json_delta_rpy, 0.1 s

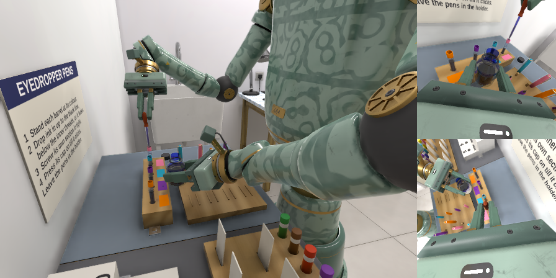R 471 -124 187, 12 66 -74, 99 -17 0, 12. L 410 15 81, 71 -62 -34, -65 -76 1, 46. Base. Camera 451 496 367, -23 -89 -39, -97 25 0

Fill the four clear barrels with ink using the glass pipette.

{"right": {"grip": 0.08}, "left": {"grip": 0.33}}
